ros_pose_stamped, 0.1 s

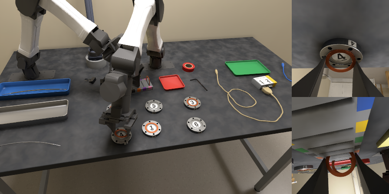R 224 169 853, -9 72 -69, -99 -13 0, 47. L 482 79 849, 42 -18 -89, 39 92 0, 47. Camera 908 60 1393, -72 17 -67, 20 98 4
right_pose: {position: {x: 0.2245, y: 0.1695, z: 0.8528}, orientation: {x: -0.690, y: 0.606, z: 0.297, w: 0.262}}
right_gripper: {position: 0.0472}
left_pose: {position: {x: 0.4822, y: 0.0794, z: 0.8487}, orientation: {x: 0.194, y: 0.952, z: -0.045, w: 0.231}}
left_gripper: {position: 0.0473}

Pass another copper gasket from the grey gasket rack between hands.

right_pose: {position: {x: 0.2245, y: 0.1693, z: 0.8527}, orientation: {x: -0.690, y: 0.606, z: 0.298, w: 0.262}}
right_gripper: {position: 0.0454}
left_pose: {position: {x: 0.4826, y: 0.0792, z: 0.8475}, orientation: {x: 0.194, y: 0.952, z: -0.046, w: 0.233}}
left_gripper: {position: 0.0455}
